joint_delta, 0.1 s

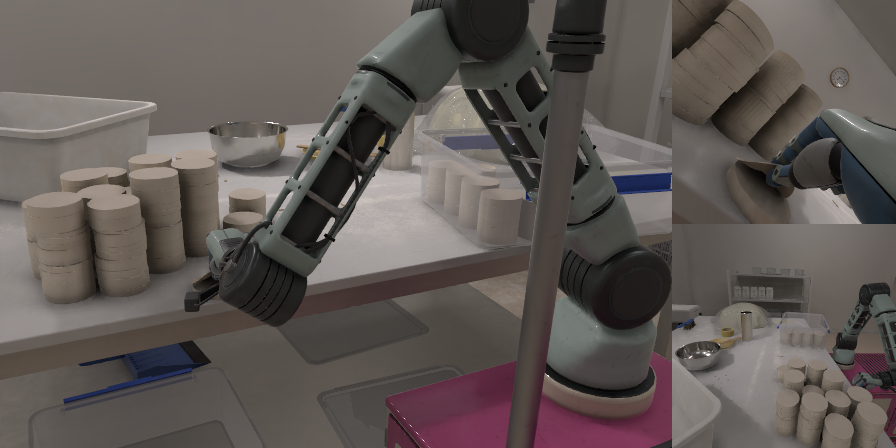R joints -77 30 14 113 -88 87 142, 487 491 34, 68 -2 -73, 73 0 68, 0, tips 13 35 106, 15 45 106, 5 37 57, -8 34 51, -18 34 46. Camera -353 680 421, 85 -39 -35, -41 -91 1

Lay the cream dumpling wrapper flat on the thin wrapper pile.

R491509498500501517510500t500509497i501491497m500500500r500500500l500500500
